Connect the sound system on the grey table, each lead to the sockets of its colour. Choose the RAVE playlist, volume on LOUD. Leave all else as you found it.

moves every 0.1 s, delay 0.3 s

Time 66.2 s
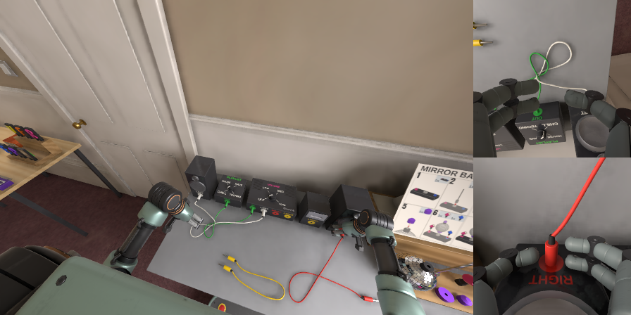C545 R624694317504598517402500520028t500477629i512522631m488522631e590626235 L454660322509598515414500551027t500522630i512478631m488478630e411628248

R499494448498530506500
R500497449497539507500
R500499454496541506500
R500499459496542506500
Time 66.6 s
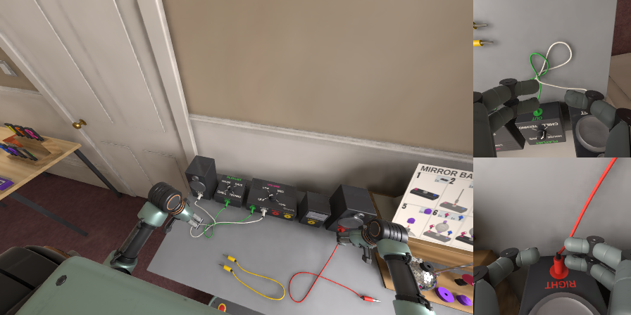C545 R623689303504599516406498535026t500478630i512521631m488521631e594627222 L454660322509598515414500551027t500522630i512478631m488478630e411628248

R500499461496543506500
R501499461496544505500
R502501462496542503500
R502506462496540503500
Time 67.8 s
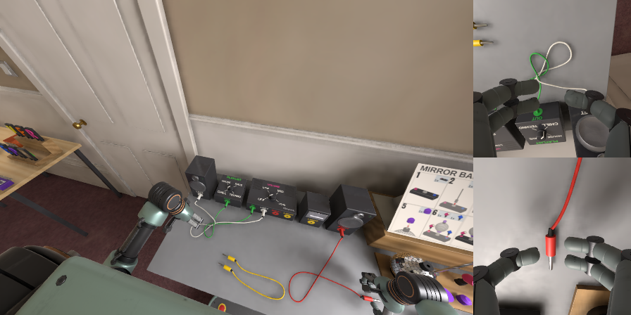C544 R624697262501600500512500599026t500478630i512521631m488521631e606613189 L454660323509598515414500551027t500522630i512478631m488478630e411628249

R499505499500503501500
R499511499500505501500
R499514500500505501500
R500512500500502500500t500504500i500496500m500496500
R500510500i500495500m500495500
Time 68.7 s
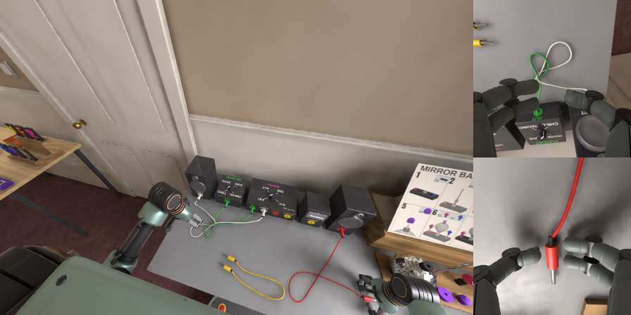C544 R624704262499600500518500598021t500480630i512519631m488519631e602617191 L454660323509598515414500551027t500522630i512478631m488478630e411628249

R500501499t500503500i500495500m500495500
Rt500504500i500495500m500498500
Rt500499500i500495500m500501500
Rt500503498i500498498m500497498
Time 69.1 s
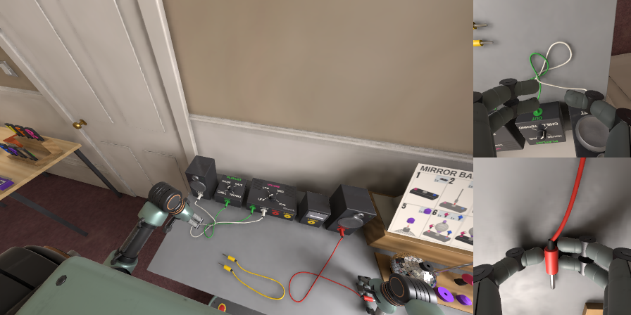C544 R624705262499600500518500598013t500483630i512513631m488514631e601618192 L454660323509598515414500551027t500522630i512478631m488478630e411628249

R500500499t500511493i500491495m500490495
R500496498t500518488i500486491m500484491
R500489499
R500475499t500514492i500489494m500488494
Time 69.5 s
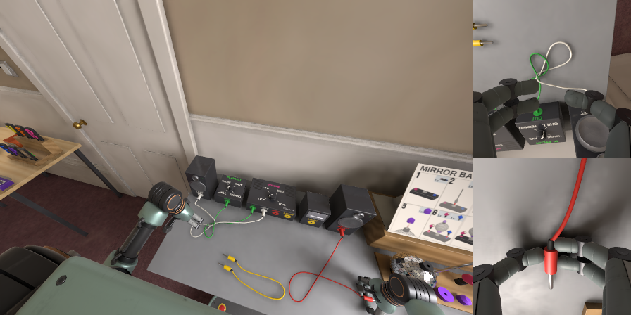C544 R624705262499600500518500598011t500484629i512510631m488513630e601618192 L454660323509598515414500551027t500522630i512478631m488478630e411628249

R500463499t500513493m500489495
R500459499
R500462500t500514492i500488494m500487494
R499473500t500516490i500487492m500485492
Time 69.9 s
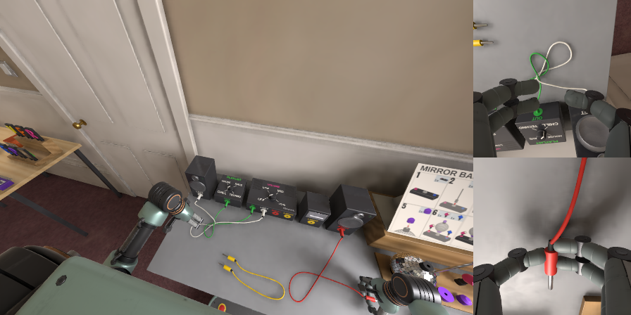C544 R624700262500600500518500598007t500486628i512509630m488511629e603615190 L454660323509598515414500551027t500522630i512478631m488478630e411628249

R499483499
R498492499i500486492
hold
hold
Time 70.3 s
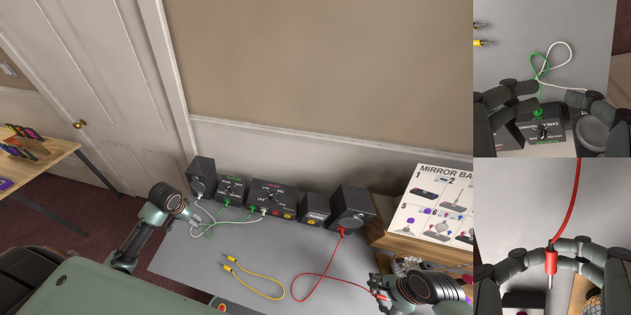C544 R624686262500600500517500598007t500486628i512509630m488511630e614603187 L454660323509598515414500551027t500522630i512478631m488478630e411628249

hold
B499502503
B498507513
B496515528
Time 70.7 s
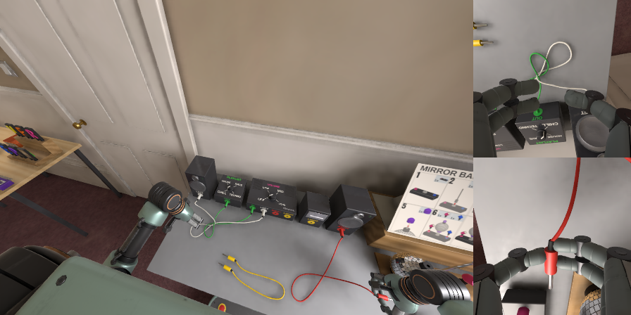C544 R623684262499600500518500598007t500486628i512509630m488511630e616601187 L454660323509598515414500551027t500522630i512478631m488478630e411628249

B494524543
B491532556
B489536564
B488540572
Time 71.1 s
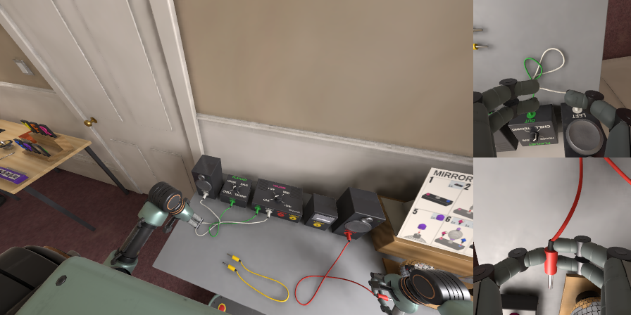C544 R623684262499600500518500598007t500486628i512509630m488511630e614601187 L453660323509599515414500551027t500522630i512478631m488478630e409628249

B487542577
B487541576
B487539573
B489536567
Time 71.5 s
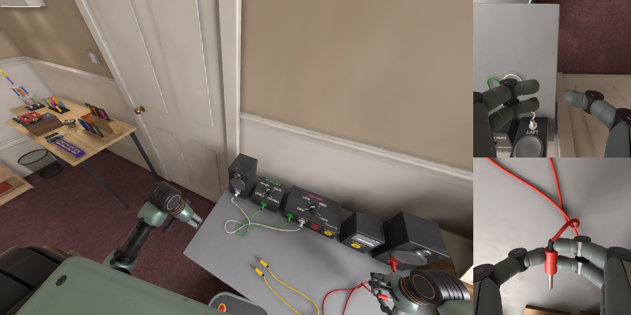C545 R623684262499600500518500598007t500486628i512509630m488511630e617601183 L454660322509599515414500551027t500522630i512478631m488478630e414628251

R501500499 B491532559
B493525546
B495518533
B497510519
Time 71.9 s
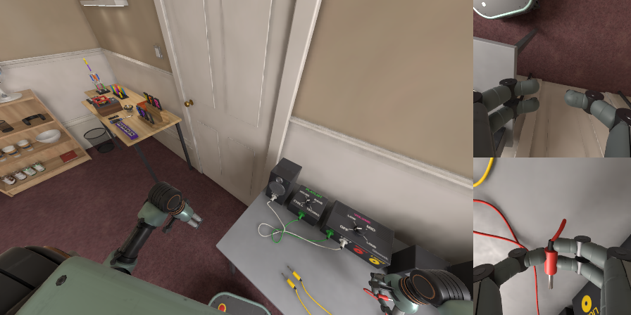C545 R624684262500600500518500598006t500486628i512509630m488511630e618601184 L454660322509598515414500551027t500522630i512478631m488478630e414628250

L502498498500500501500
hold
L502499499
hold
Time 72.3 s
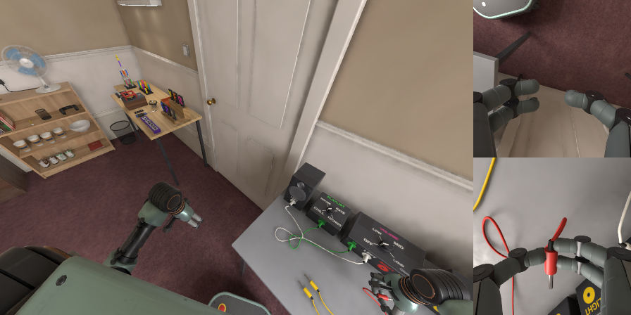C545 R624683262500600500518500598006t500486628i512509630m488511630e617602187 L455660323509598515414501552027t500522630i512478631m488478630e412628249

hold
hold
R503499502500492500500
R508501506501482500500
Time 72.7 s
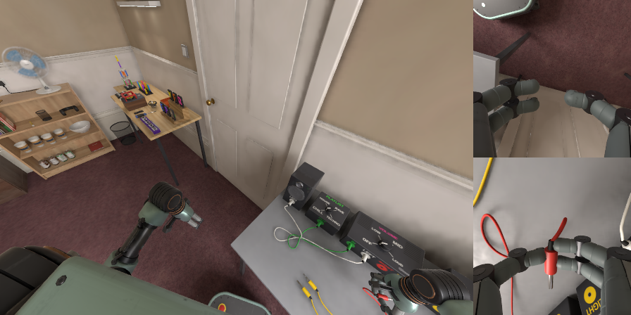C544 R623684262499600500518500598006t500486628i512509630m488511630e615601187 L454660323508599515414500551027t500522630i512478631m488478630e411628249

R510505508501471499500
R510509508501463498500
R510512509500460498500t500517489m500485491
R511512511500460498500t500519487i500484490m500483490
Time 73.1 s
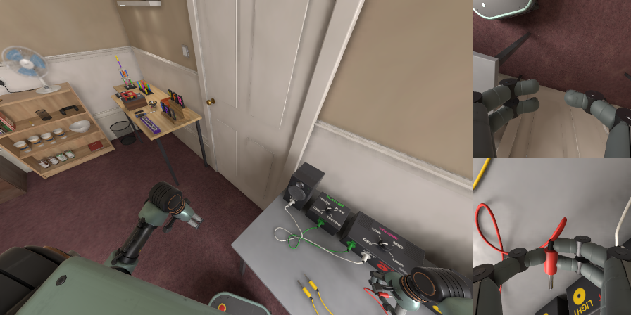C544 R626684264499600501500499600006t500486628i512509630m488511630e616602188 L454660323509599515414500551027t500522630i512478631m488478630e412628249

R514512513501462499500
R517512515501466499500
R516513514500478499500
R512514511500490499500
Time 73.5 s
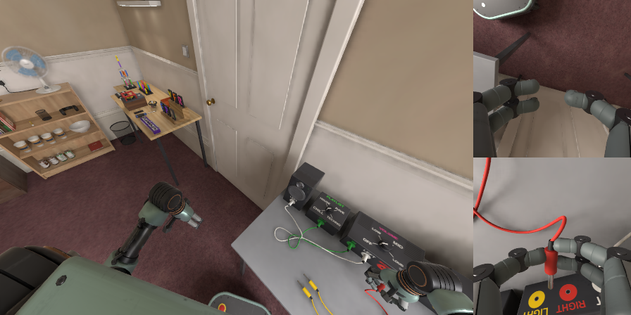C544 R630689268501600501453500588006t500486628i512509630m488511630e611609192 L454660323509599515414500551027t500522630i512478631m488478630e411628249

R507510506
R503505503
hold
hold
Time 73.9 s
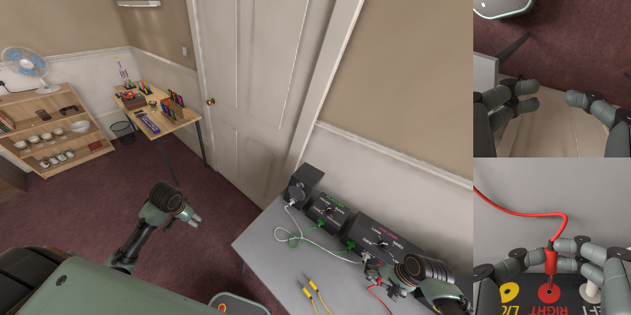C545 R636695273501600502427500568006t500486628i512509630m488511630e608616201 L454660323509599515414500551027t500522630i512478631m488478630e411628249

R500499500
hold
hold
hold
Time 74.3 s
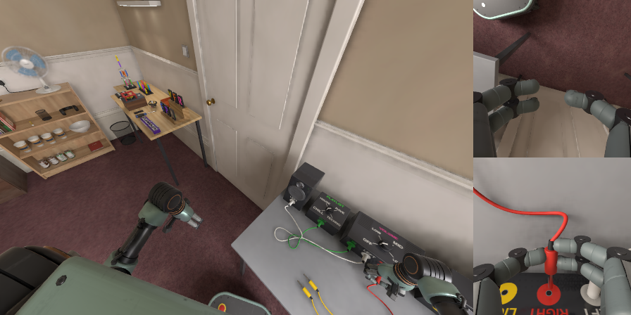C544 R638697274502600502426500568006t500486628i512509630m488511630e607617202 L454660323509599515414500551027t500522630i512478631m488478630e411628249

R501498500499500501500
R503498500
R504498502499501501500
R504499502
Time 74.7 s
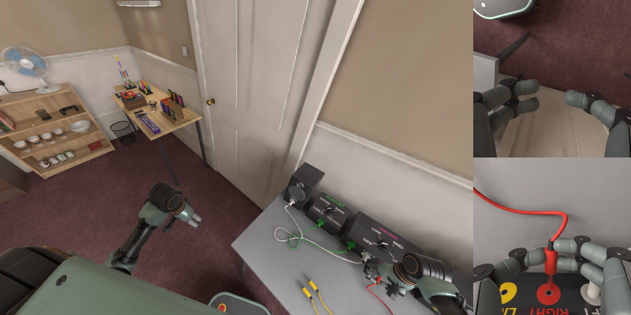C545 R638697274502600502426500568006t500486628i512509630m488511630e607617202 L454660323509599515414500551027t500522630i512478631m488478630e411628249

R503499503
R503499503
R503499503
R503499503
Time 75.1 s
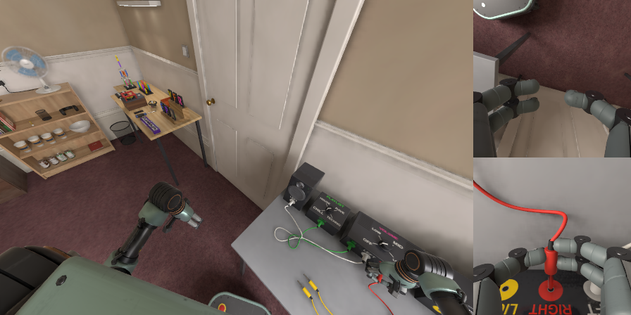C545 R639696275500600500427500568006t500486628i512509630m488511630e607617205 L454660323509599515414500551027t500522630i512478631m488478630e411628249

R502499502
hold
hold
R503498503
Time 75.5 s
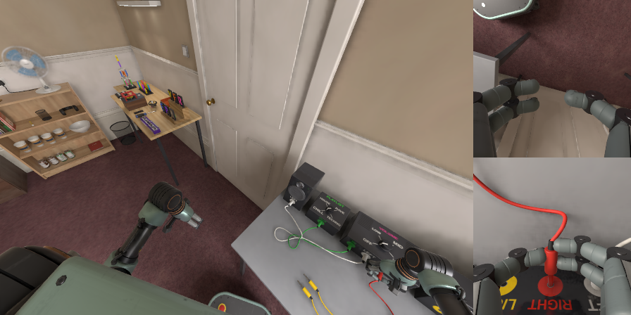C544 R641696277500600500427500568006t500486629i512509630m488511630e607617207 L454660323509599515414500551027t500522630i512478631m488478630e411628249

R507498507
R509498509
R510497510
R511496511
R513495512
